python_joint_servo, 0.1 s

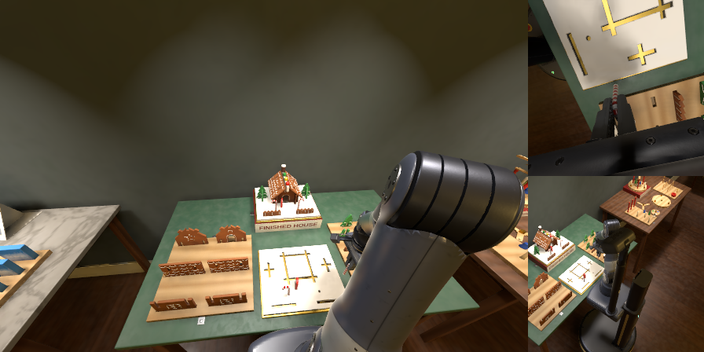R joints 38 25 113 0 42 -127, 320 -201 147, 0 0 -100, 100 -3 0, 8. Torso joints 580. Base. Camera 28 143 782, 81 -9 -59, -11 -99 0
arm.servo_j([0.663, 0.429, 1.973, 0.007, 0.739, -2.212])
arm.gripper.move(0.008)
torso.move(0.580)
base.move(0.000, 0.000, 0.000)

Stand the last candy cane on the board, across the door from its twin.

arm.servo_j([0.552, 0.387, 2.111, 0.014, 0.646, -2.106])
arm.gripper.move(0.006)
